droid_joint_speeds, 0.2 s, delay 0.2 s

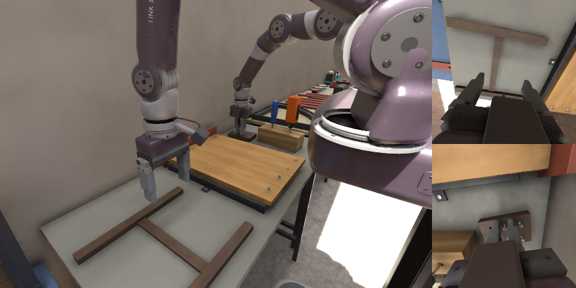R joints 13 67 14 63 0 37 -108, 545 -303 41, -1 1 -100, 100 7 -1, 18. L joints 17 46 -5 129 1 10 -19, 376 285 134, 1 0 -100, -1 -100 0, 84. Torso joints 786. Base. Camera 59 528 406, 55 -72 -41, -80 -60 -1

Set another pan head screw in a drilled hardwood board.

[0.00, 0.00, 0.00, 0.00, 0.00, 0.01, 0.00, 1.00, 0.00, 0.00, 0.00, 0.00, 0.00, 0.00, 0.00, 0.11, 0.000, 0.000, 0.000, 0.00]
